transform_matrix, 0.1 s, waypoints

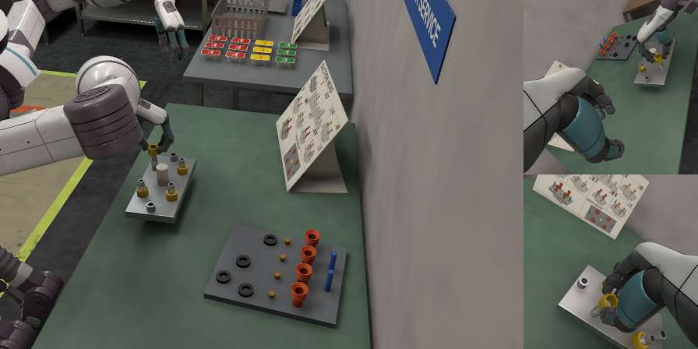R 479 255 154, 1 0 -100, 100 9 1, 21, tips 21 35 153, 34 76 155, 8 77 154. L 452 578 303, 0 0 -100, -71 71 0, 50, tips 21 -23 153, 30 -93 155, 6 -94 154. Base. Camera 888 -952 981, -6 81 -59, 99 12 6
right matrix: -0.085 0.996 0.007 0.479 0.996 0.085 0.002 0.255 0.001 0.007 -1.000 0.154; gripper: 0.021; thumb: 0.021 0.035 0.153; index: 0.034 0.076 0.155; middle: 0.008 0.077 0.154
left matrix: -0.708 -0.706 0.002 0.452 -0.706 0.708 0.002 0.578 -0.003 0.000 -1.000 0.303; gripper: 0.050; thumb: 0.021 -0.023 0.153; index: 0.030 -0.093 0.155; middle: 0.006 -0.094 0.154
base: 0.000 0.000 0.000

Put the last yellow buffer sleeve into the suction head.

right matrix: -0.087 0.996 0.009 0.479 0.996 0.087 0.003 0.254 0.002 0.009 -1.000 0.153; gripper: 0.006; thumb: 0.021 0.051 0.149; index: 0.032 0.067 0.152; middle: 0.008 0.071 0.152
left matrix: -0.702 -0.712 0.002 0.453 -0.712 0.702 0.002 0.578 -0.003 0.001 -1.000 0.304; gripper: 0.049
